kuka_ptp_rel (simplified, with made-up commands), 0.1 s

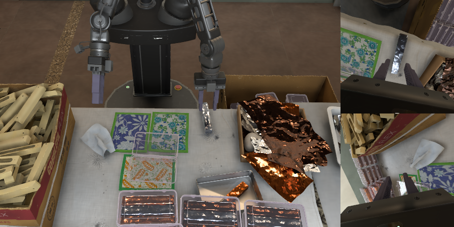R joints -75 58 -74 123 -66 -18 9, 605 -129 211, 71 -4 -71, -70 5 -71, 35. L joints -38 47 -57 115 43 28 -40, 507 262 78, 18 1 -98, -6 100 0, 43. Torso joints 554. Camera 1421 124 1063, -66 -1 -75, -1 100 0

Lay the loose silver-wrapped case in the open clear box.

L: PTP_REL {A1 -0.09, A2 -0.04, A3 -0.05, A4 0.07, A5 -0.01, A6 0.00, A7 0.02}
